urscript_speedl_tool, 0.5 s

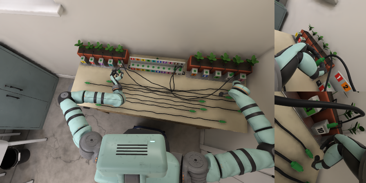R 527 898 253, 34 93 -16, 34 4 94, 13, tips 14 22 91, 14 58 92, 6 37 62. L -197 800 380, 48 13 87, 88 -5 -48, 3, tips 14 -28 90, 15 -49 91, 6 -38 53. Base. Camera 940, -10 96 28, 99 10 0

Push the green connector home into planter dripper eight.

speedl(in_tool([-0.003, -0.002, 0.008, 0.08, -0.01, 0.09]), a=5) # right
rq_move(218) # right
set_thumb([0.000, 0.001, 0.000]) # right
set_index([0.001, -0.003, 0.000]) # right
set_middle([0.000, 0.000, 0.000]) # right
speedl(in_tool([0.000, 0.000, 0.000, 0.00, 0.00, 0.00]), a=5) # left
rq_move(255) # left
set_thumb([0.002, 0.000, 0.001]) # left
set_index([0.000, 0.000, 0.000]) # left
set_middle([0.000, 0.000, 0.000]) # left
set_base([0.000, 0.000, 0.000])
